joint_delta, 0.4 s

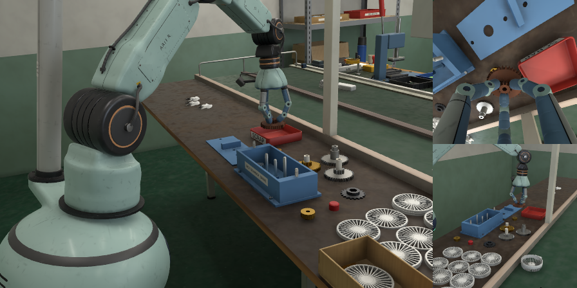R joints -17 31 79 -8 62 7, 525 148 106, -3 -8 -100, 97 25 -5, 20, tips 0 -18 146, 15 9 146, -16 8 146. Torso joints 155. Camera -306 -776 466, 53 78 -33, 82 -58 -7

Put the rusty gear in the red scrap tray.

R468656232503610516485t500511495i488491493m515491492
